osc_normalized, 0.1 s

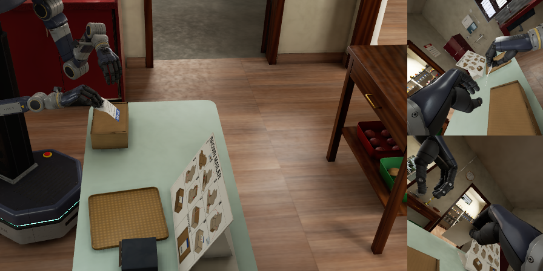R 560 -63 961, 81 36 -46, 38 26 88, 0, tips 16 41 124, 21 53 125, 4 51 125, -12 47 121, -28 49 109. L 505 72 973, 35 -24 -91, -74 52 -42, 16, tips 15 -32 125, 21 -63 126, 4 -63 125, -13 -63 122, -27 -65 109. Base. Camera 1671 -1313 2054, -37 71 -60, 87 48 4

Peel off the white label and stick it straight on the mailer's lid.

[0.000, 0.000, 0.000, 0.000, 0.000, 0.000, 1.00, 0.000, 0.000, 0.000, 0.000, 0.000, 0.000, 0.000, 0.000, 0.000, 0.000, 0.000, 0.000, 0.000, 0.000, 0.000, 0.000, 0.000, 0.000, 0.000, 0.000, 0.000, 0.67, 0.000, 0.000, 0.000, 0.000, 0.000, 0.000, 0.000, 0.000, 0.000, 0.000, 0.000, 0.000, 0.000, 0.000, 0.000, -0.062, 0.087, 0.000]
